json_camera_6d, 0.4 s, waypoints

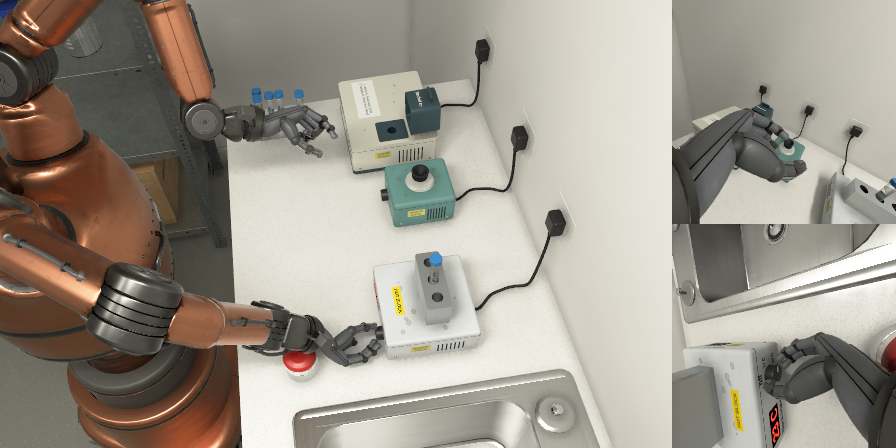R 66 204 1169, 87 -32 37, 12 87 48, 28, tips 13 20 104, 20 61 105, 6 61 106, -9 36 47. L -20 -145 1144, 78 62 3, -54 70 -47, 22, tips 12 -15 104, 12 -64 105, 5 -37 62, -8 -34 56. Camera 1118, -7 -58 -81
{"right": {"position": [0.066, 0.204, 1.169], "rotation": [0.478, 0.372, -0.796, 0.117, 0.871, 0.477], "gripper": 0.028, "thumb": [0.013, 0.020, 0.104], "index": [0.020, 0.061, 0.105], "middle": [0.006, 0.061, 0.106], "ring": [-0.009, 0.036, 0.047]}, "left": {"position": [-0.020, -0.145, 1.144], "rotation": [0.315, -0.348, -0.883, -0.537, 0.702, -0.468], "gripper": 0.022, "thumb": [0.012, -0.015, 0.104], "index": [0.012, -0.064, 0.105], "middle": [0.005, -0.037, 0.062], "ring": [-0.008, -0.034, 0.056]}}

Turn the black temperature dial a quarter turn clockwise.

{"right": {"position": [0.045, 0.195, 1.126], "rotation": [0.476, 0.370, -0.798, 0.119, 0.872, 0.475], "gripper": 0.037, "thumb": [0.013, 0.014, 0.104], "index": [0.020, 0.064, 0.105], "middle": [0.006, 0.065, 0.106], "ring": [-0.009, 0.034, 0.054]}, "left": {"position": [-0.021, -0.144, 1.144], "rotation": [0.314, -0.348, -0.883, -0.537, 0.702, -0.467], "gripper": 0.022, "thumb": [0.012, -0.015, 0.104], "index": [0.012, -0.063, 0.105], "middle": [0.005, -0.037, 0.062], "ring": [-0.008, -0.034, 0.055]}}
